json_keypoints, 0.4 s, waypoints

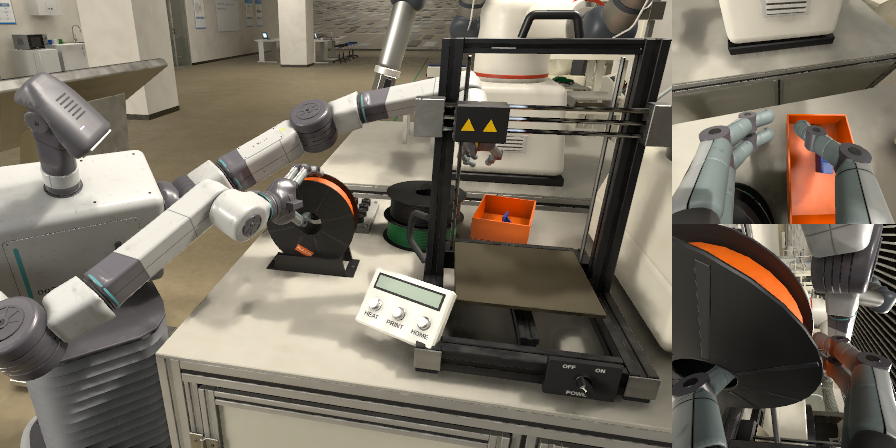R 363 469 184, -41 91 -8, -6 6 100, 65, tips 0 -45 145, 12 38 147, -12 37 147. L 378 980 179, -37 64 -67, 87 50 0, 22, tips 0 20 145, 12 -19 146, -12 -19 147. Camera 1244 -34 529, -78 50 -39, 54 84 0
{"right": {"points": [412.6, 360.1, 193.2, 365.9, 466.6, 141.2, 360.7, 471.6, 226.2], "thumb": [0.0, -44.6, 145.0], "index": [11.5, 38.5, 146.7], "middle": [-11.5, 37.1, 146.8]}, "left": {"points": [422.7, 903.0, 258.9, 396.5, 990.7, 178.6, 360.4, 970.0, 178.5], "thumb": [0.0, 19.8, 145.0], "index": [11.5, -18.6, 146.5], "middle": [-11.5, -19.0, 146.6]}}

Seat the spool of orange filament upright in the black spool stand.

{"right": {"points": [413.3, 360.5, 193.4, 366.6, 466.9, 140.4, 361.1, 472.0, 227.5], "thumb": [0.0, -45.7, 145.0], "index": [11.5, 39.6, 146.7], "middle": [-11.5, 38.1, 146.8]}, "left": {"points": [422.5, 902.9, 258.6, 396.1, 990.8, 178.6, 360.1, 970.1, 178.6], "thumb": [0.0, 19.9, 145.0], "index": [11.5, -18.8, 146.4], "middle": [-11.5, -18.8, 145.9]}}
